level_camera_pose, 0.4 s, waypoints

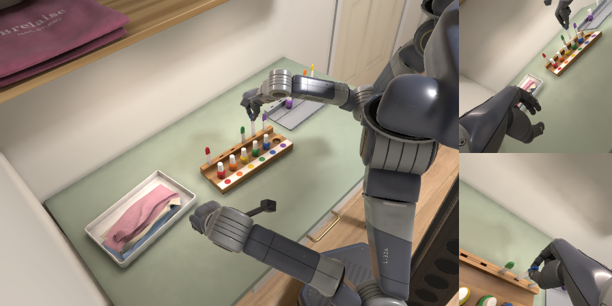R 15 763 945, -4 100 8, -53 -9 84, 0, tips 15 40 124, 16 54 125, 7 45 63, -10 43 56, -22 41 51. L -92 738 474, -4 100 8, 47 9 -88, 21, tips 15 -28 124, 23 -65 125, 6 -65 125, -10 -40 66, -21 -39 59. Base. Camera 895, -6 70 71, 100 8 0
R504691486496600508447491584000t500500500i500500500m500500500r500500500l500500500 L477684369496600508547509412021t500500500i500500500m500500500r500500500l500500500 B500500500

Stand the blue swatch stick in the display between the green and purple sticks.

R504691487t503520492i504480491l501499500 L477684369496600508547509412022i500499500m500499500l501500499
